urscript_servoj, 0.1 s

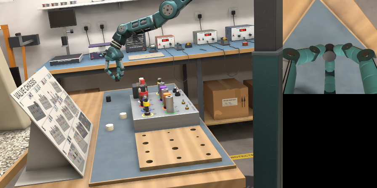R joints -17 47 32 31 -49 129, 621 207 97, 0 0 -100, -60 -80 0, 17, tips 0 -17 151, 14 8 152, -15 9 152. Torso joints 831. Base. Camera -509 1491 452, 59 -77 -26, -81 -58 -10
servoj([-0.2939, 0.8128, 0.5524, 0.5328, -0.8465, 2.2535])
rq_move(225)
set_thumb([0.000, -0.017, 0.151])
set_index([0.014, 0.008, 0.152])
set_middle([-0.015, 0.009, 0.152])
set_torso([0.831])
set_base([0.000, 0.000, 0.0000])

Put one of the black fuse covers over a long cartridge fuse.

servoj([-0.2942, 0.7790, 0.7085, 0.5170, -0.9824, 2.2650])
rq_move(251)
set_thumb([0.000, -0.007, 0.146])
set_index([-0.001, 0.000, 0.144])
set_middle([0.000, 0.000, 0.144])
set_base([0.000, 0.000, 0.0003])
